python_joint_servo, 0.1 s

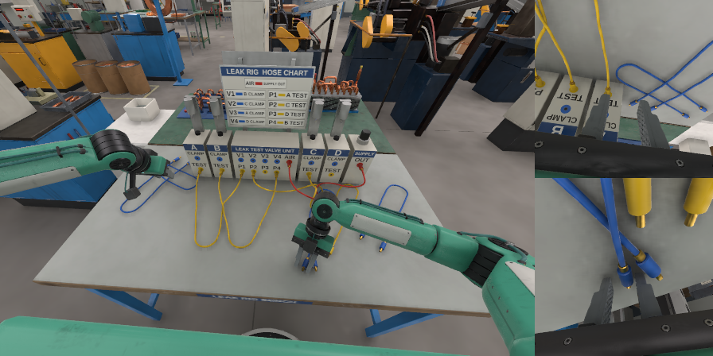R joints 51 37 -77 111 88 -88 -86, 379 -88 835, -46 22 -86, -42 -91 0, 28. L joints 104 73 -112 121 65 -61 54, 573 377 1008, 50 -1 -87, 1 100 0, 35. Torso joints 667. Base. Camera 135 7 1460, 70 5 -71, 7 -100 0
right.servo_j([0.896, 0.649, -1.336, 1.943, 1.539, -1.529, -1.494])
right.gripper.move(0.028)
left.servo_j([1.810, 1.281, -1.952, 2.105, 1.127, -1.061, 0.946])
left.gripper.move(0.035)
torso.move(0.667)
base.move(0.000, 0.000, 0.000)

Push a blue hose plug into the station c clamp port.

right.servo_j([0.901, 0.657, -1.329, 1.918, 1.546, -1.534, -1.525])
left.servo_j([1.809, 1.278, -1.952, 2.102, 1.128, -1.061, 0.946])
